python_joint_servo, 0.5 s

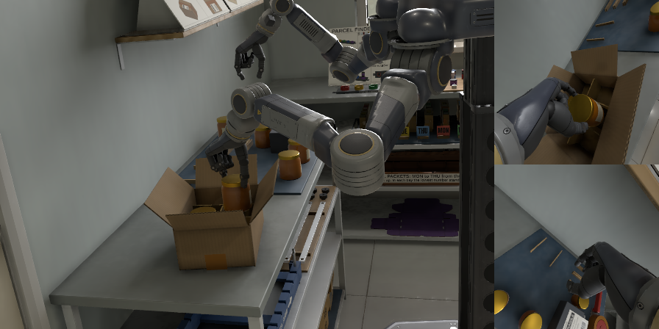R joints 64 72 -44 97 59 -100 14, 497 -381 312, 0 0 -100, 100 -5 0, 22, tips 15 21 124, 15 73 125, 6 44 74, -10 40 66, -22 39 59. L joints 53 70 -79 101 72 -67 1, 506 147 171, -1 0 -100, -74 67 0, 38, tips 13 -11 124, 17 -83 126, 6 -46 63, -10 -43 56, -22 -42 51. Torso joints 548. Base. Camera 297 1455 668, 12 -94 -33, -99 -9 -11
right.servo_j([1.118, 1.251, -0.764, 1.696, 1.026, -1.751, 0.242])
right.gripper.move(0.022)
right.move_thumb(0.015, 0.021, 0.124)
right.move_index(0.015, 0.073, 0.125)
right.move_middle(0.006, 0.044, 0.074)
right.move_ring(-0.010, 0.040, 0.066)
right.move_little(-0.022, 0.039, 0.059)
left.servo_j([0.934, 1.219, -1.379, 1.756, 1.251, -1.166, 0.010])
left.gripper.move(0.038)
left.move_thumb(0.013, -0.011, 0.124)
left.move_index(0.017, -0.083, 0.126)
left.move_middle(0.006, -0.046, 0.063)
left.move_ring(-0.010, -0.043, 0.056)
left.move_little(-0.022, -0.042, 0.051)
torso.move(0.548)
base.move(0.000, 0.000, 0.000)

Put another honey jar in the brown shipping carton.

right.servo_j([1.118, 1.250, -0.764, 1.697, 1.026, -1.751, 0.242])
right.move_index(0.015, 0.074, 0.125)
right.move_little(-0.021, 0.039, 0.059)
left.servo_j([0.939, 1.196, -1.398, 1.752, 1.229, -1.149, 0.001])
left.gripper.move(0.023)
left.move_thumb(0.020, -0.048, 0.115)
left.move_index(0.019, -0.046, 0.117)
left.move_middle(0.006, -0.046, 0.062)
left.move_little(-0.022, -0.042, 0.050)
